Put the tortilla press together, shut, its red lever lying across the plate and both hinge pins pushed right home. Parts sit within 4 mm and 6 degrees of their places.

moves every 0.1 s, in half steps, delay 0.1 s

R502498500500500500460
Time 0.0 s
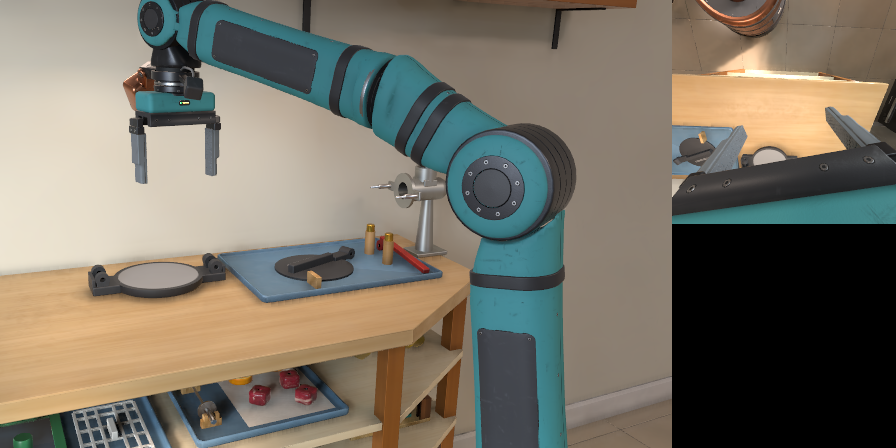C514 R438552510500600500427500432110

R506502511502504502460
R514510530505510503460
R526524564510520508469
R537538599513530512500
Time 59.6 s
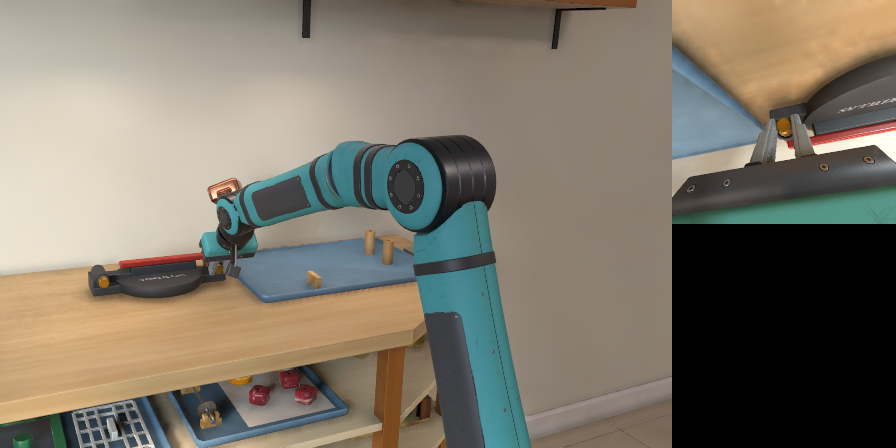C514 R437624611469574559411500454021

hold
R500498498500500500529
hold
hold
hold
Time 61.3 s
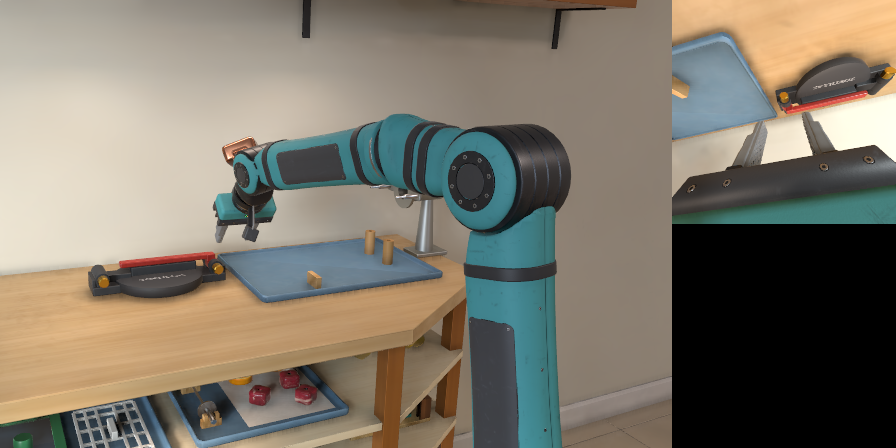C514 R448597589468574560411499454050

hold
hold
hold
hold
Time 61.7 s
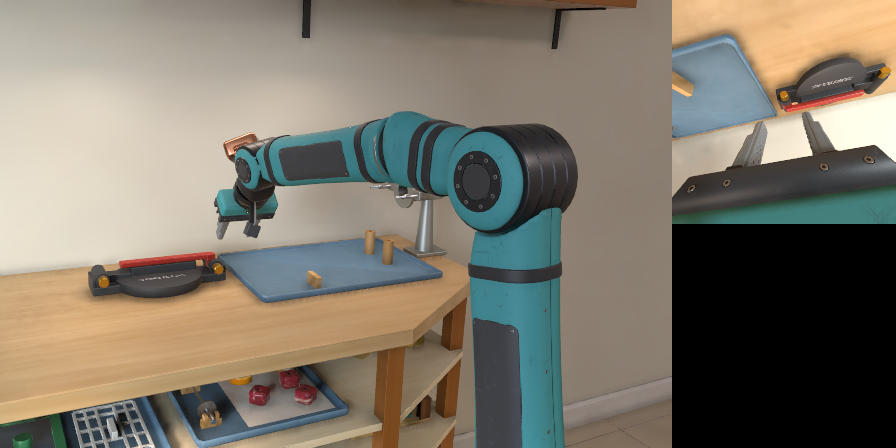C514 R449596589469574559411499454050

hold
hold
hold
hold
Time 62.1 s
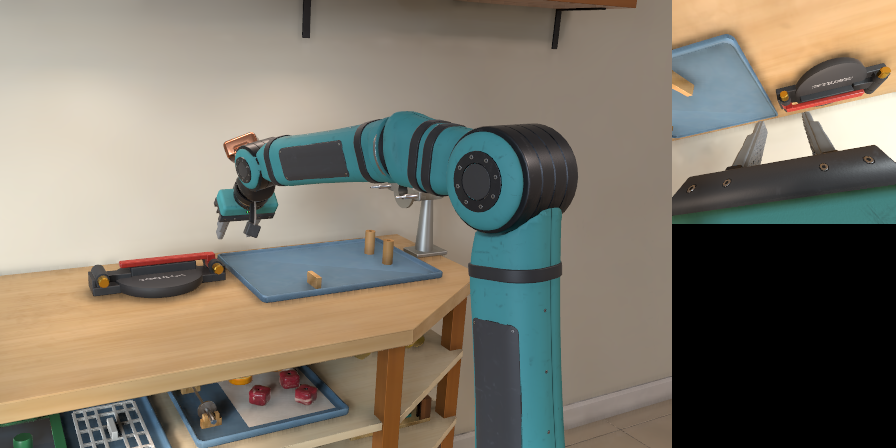C514 R449596589469574559411499454050

hold
R502498498
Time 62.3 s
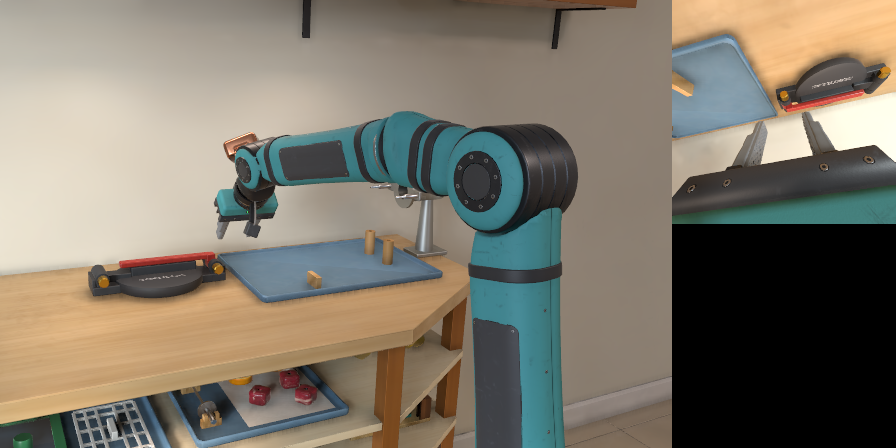C514 R449596589469574559411499454050

done
